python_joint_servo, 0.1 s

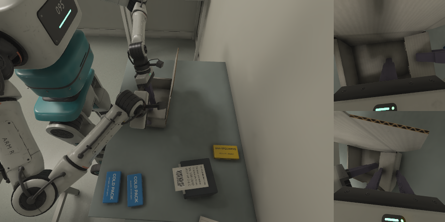R joints 31 49 -46 121 66 -79 59, 388 -136 69, 11 40 -91, -7 -91 -40, 50. L joints 64 26 -96 109 -131 60 -95, 395 -34 17, 21 -37 -90, -14 -93 35, 0. Torso joints 406. Base. Camera 474 -518 703, -1 54 -84, 100 3 0
right.servo_j([0.544, 0.861, -0.796, 2.109, 1.150, -1.376, 1.033])
right.gripper.move(0.050)
left.servo_j([1.110, 0.446, -1.673, 1.903, -2.285, 1.041, -1.652])
left.gripper.move(0.000)
torso.move(0.406)
base.move(0.000, 0.000, 0.000)

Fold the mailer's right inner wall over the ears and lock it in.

right.servo_j([0.589, 0.777, -0.905, 2.145, 0.934, -1.493, 1.157])
right.gripper.move(0.033)
left.servo_j([1.097, 0.441, -1.683, 1.879, -2.292, 1.029, -1.658])
torso.move(0.405)
